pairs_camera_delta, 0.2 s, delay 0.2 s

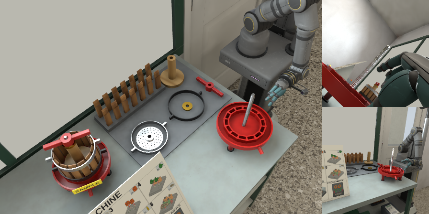R 421 -21 1137, -62 78 11, -44 -22 -87, 60, tips 12 -10 103, 13 89 104, 5 36 64. Base. Camera 1024, -6 -59 -80

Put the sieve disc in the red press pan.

position x=-26 y=-5 z=-15 rotation rx=+0.6 ry=+3.6 rz=-0.3 grip=-16 thumb thumb_x=+1 thumb_y=+11 thumb_z=+1 index index_x=+0 index_y=-13 index_z=+1 middle middle_x=+0 middle_y=+0 middle_z=-2 | base forward=+0 left=+0 turn_left=+0.0
